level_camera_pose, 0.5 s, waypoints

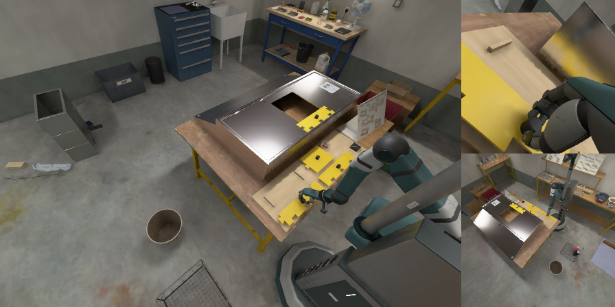R 490 1038 506, 0 100 0, -65 0 76, 16, tips 15 33 124, 24 64 125, 7 64 125. Base. Camera 1087, 4 77 63, 100 -5 0
R622759376500600500435500576016t500500500i500500500m500500500 B500500500

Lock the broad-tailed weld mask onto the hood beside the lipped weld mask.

R622754376500600500435500576001t501515495i498491497m500493497
